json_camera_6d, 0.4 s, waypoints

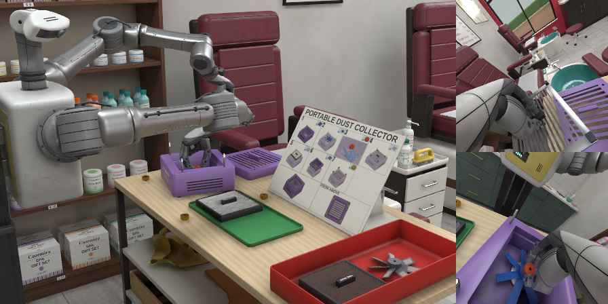R -107 47 1827, 2 95 30, -98 8 -16, 20, tips 15 32 134, 26 67 135, 7 68 135, -12 46 60. L -12 -158 2005, 1 95 31, -60 25 -76, 7, tips 16 -37 134, 26 -60 135, 6 -60 134, -11 -47 60. Base. Camera 669, -1 -95 -31
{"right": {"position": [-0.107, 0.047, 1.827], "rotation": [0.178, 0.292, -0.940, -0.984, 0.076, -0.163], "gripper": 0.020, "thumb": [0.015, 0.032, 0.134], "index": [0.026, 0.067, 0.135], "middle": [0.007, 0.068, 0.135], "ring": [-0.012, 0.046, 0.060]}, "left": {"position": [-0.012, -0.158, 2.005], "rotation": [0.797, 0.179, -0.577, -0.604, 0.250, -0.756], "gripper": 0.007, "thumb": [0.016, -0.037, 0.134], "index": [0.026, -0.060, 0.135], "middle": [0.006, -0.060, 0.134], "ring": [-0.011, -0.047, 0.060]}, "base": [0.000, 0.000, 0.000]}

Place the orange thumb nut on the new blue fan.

{"right": {"position": [-0.107, 0.046, 1.826], "rotation": [-0.066, 0.306, -0.950, -0.998, -0.008, 0.067], "gripper": 0.018, "thumb": [0.016, 0.031, 0.134], "index": [0.026, 0.068, 0.135], "middle": [0.007, 0.069, 0.135], "ring": [-0.012, 0.046, 0.060]}, "left": {"position": [-0.012, -0.158, 2.004], "rotation": [0.797, 0.179, -0.577, -0.604, 0.250, -0.757], "gripper": 0.000, "thumb": [0.014, -0.058, 0.127], "index": [0.024, -0.050, 0.131], "middle": [0.006, -0.051, 0.130], "ring": [-0.011, -0.046, 0.060]}, "base": [0.000, 0.000, 0.000]}
